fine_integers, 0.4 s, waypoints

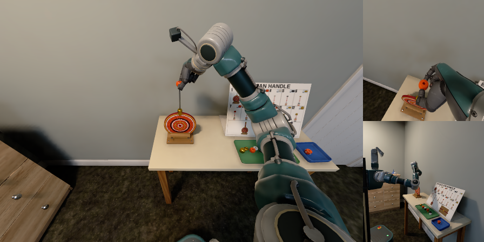R 559 -230 319, 19 38 -90, 90 -44 1, 12, tips 18 28 106, 18 65 108, 7 45 63, -10 43 56, -22 42 51. Base. Head -25 42. Camera 129 -39 555, 67 -31 -67, -42 -91 0
55941,-22987,31867,-24306,-15115,-5490,1175,1824,2811,10623,1761,6485,10812,657,4489,6276,-1008,4328,5577,-2206,4203,5079,0,0,0,-4368,7324

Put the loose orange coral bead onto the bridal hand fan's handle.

55995,-22992,30963,-24311,-15109,-5493,0,1813,3104,10454,1788,5879,10595,657,4439,6343,-1039,4268,5600,-2152,4161,5110,14,3,0,-4349,7330
